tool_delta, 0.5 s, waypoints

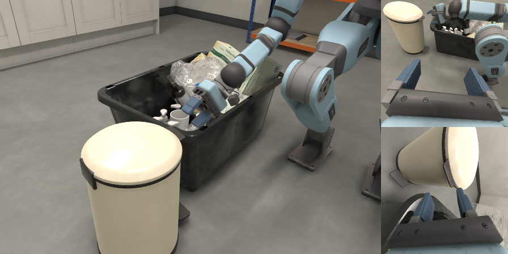R 28 426 744, -67 55 -50, -52 -82 -22, 50. L 454 300 564, -74 40 54, 58 -3 81, 94. Camera 805, 3 53 85, 100 -5 0

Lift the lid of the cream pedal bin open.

R514504528489505482500 L500500500
